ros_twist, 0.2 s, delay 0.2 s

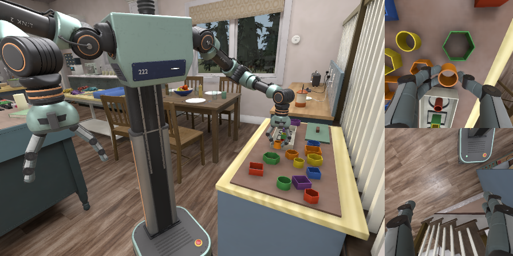R 363 -368 309, 0 0 -100, 0 100 0, 126, tips 0 -75 146, 12 74 147, -12 74 147. L 354 492 93, 0 -1 -100, -85 -53 1, 28, tips 0 23 145, 12 -22 146, -12 -22 146. Base. Camera 849 -337 534, -78 51 -36, 56 83 -5

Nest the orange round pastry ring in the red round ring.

right_twist: {linear: {x: 0.000, y: 0.000, z: 0.000}, angular: {x: 0.00, y: 0.00, z: 0.00}}
right_gripper: {position: 0.126}
right_thumb: {thumb_x: 0.000, thumb_y: 0.000, thumb_z: 0.000}
right_index: {index_x: 0.000, index_y: 0.000, index_z: 0.000}
right_middle: {middle_x: 0.000, middle_y: 0.000, middle_z: 0.000}
left_twist: {linear: {x: -0.083, y: 0.209, z: -0.003}, angular: {x: 0.00, y: 0.00, z: 0.00}}
left_gripper: {position: 0.013}
left_thumb: {thumb_x: 0.000, thumb_y: 0.000, thumb_z: 0.000}
left_index: {index_x: 0.000, index_y: 0.000, index_z: 0.000}
left_middle: {middle_x: 0.000, middle_y: 0.000, middle_z: 0.000}
cmd_vel: {linear: {x: 0.000, y: 0.000}, angular: {z: 0.00}}
